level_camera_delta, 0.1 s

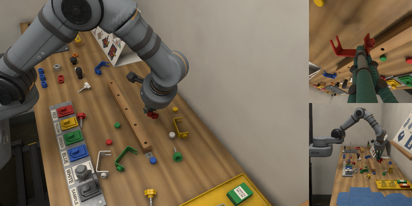R 2 575 576, -16 89 43, 28 45 -84, 7. Base. Camera 672, 3 69 73, 100 -4 0

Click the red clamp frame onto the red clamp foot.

R475487507493533539493 B500500500
